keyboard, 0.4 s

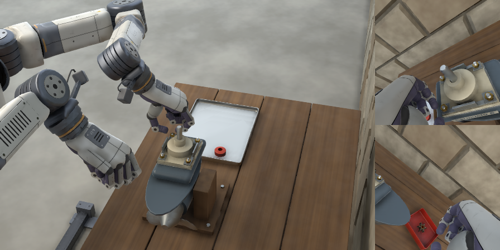R -157 723 742, 0 100 0, 96 0 -29, 5, tips 17 33 107, 18 61 108, 6 44 74, -10 40 66, -21 39 59. L -58 803 985, 0 100 0, -100 0 -1, 6, tips 18 -32 107, 18 -62 108, 7 -44 74, -10 -41 65, -21 -39 59. Base. Camera 1012, -2 62 78, 100 3 0

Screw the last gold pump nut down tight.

L> d11 s28 x1 thumb 1 0 0
